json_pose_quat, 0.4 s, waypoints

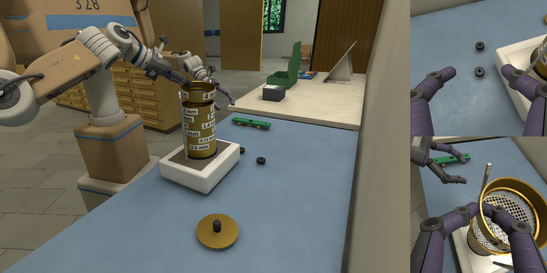R 332 26 300, 52 61 -60, 80 -60 8, 0, tips 0 -6 144, 0 6 146. L 406 192 183, 70 -44 -57, -53 -85 0, 58, tips 0 37 146, 0 -37 147. Base. Camera 617 -617 461, -31 84 -44, 95 32 -6
{"right": {"position": [0.332, 0.026, 0.300], "rotation": [0.168, -0.791, -0.414, -0.417], "gripper": 0.000, "thumb": [0.000, -0.006, 0.144], "index": [0.000, 0.006, 0.146]}, "left": {"position": [0.406, 0.192, 0.183], "rotation": [0.128, 0.851, -0.246, 0.447], "gripper": 0.058, "thumb": [0.000, 0.037, 0.146], "index": [0.000, -0.037, 0.147]}, "base": [0.000, 0.000, 0.000]}

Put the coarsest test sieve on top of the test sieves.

{"right": {"position": [0.323, 0.029, 0.297], "rotation": [0.172, -0.788, -0.418, -0.417], "thumb": [0.000, 0.018, 0.129], "index": [0.000, -0.033, 0.117]}, "left": {"position": [0.406, 0.192, 0.182]}}
